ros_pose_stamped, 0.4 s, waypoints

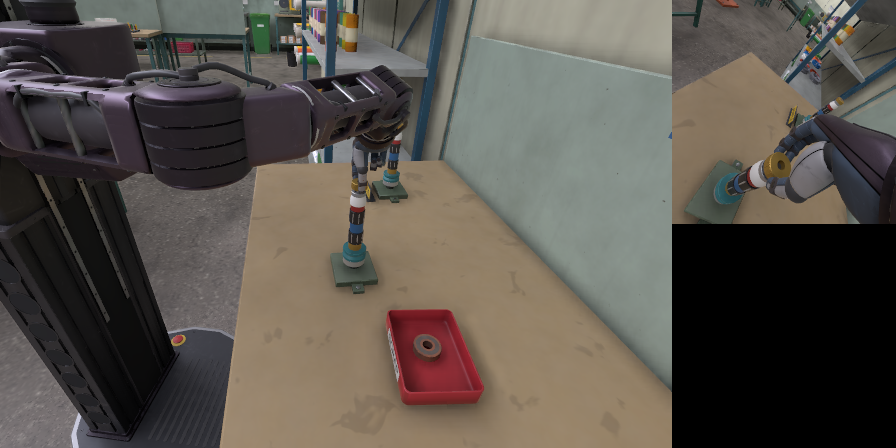R 513 49 218, 0 -1 -100, -12 99 -1, 23, tips 11 21 104, 20 57 105, 5 56 105, -8 34 53, -18 33 48. Camera 521 -537 506, -7 83 -55, 99 11 3
pose: {position: {x: 0.5126, y: 0.0485, z: 0.2178}, orientation: {x: -0.058, y: 0.998, z: -0.005, w: 0.001}}
gripper: {position: 0.0227}
thumb: {thumb_x: 0.0111, thumb_y: 0.0215, thumb_z: 0.1043}
index: {index_x: 0.0198, index_y: 0.0570, index_z: 0.1054}
middle: {middle_x: 0.0052, middle_y: 0.0565, middle_z: 0.1050}
ring: {ring_x: -0.0084, ring_y: 0.0335, ring_z: 0.0532}
little: {little_x: -0.0176, little_y: 0.0331, little_z: 0.0485}

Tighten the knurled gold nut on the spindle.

pose: {position: {x: 0.5114, y: 0.0483, z: 0.2183}, orientation: {x: 0.313, y: 0.950, z: -0.002, w: 0.003}}
gripper: {position: 0.0078}
thumb: {thumb_x: 0.0142, thumb_y: 0.0343, thumb_z: 0.1013}
index: {index_x: 0.0189, index_y: 0.0492, index_z: 0.1035}
middle: {middle_x: 0.0052, middle_y: 0.0509, middle_z: 0.1030}
ring: {ring_x: -0.0083, ring_y: 0.0335, ring_z: 0.0502}
little: {little_x: -0.0176, little_y: 0.0332, little_z: 0.0459}
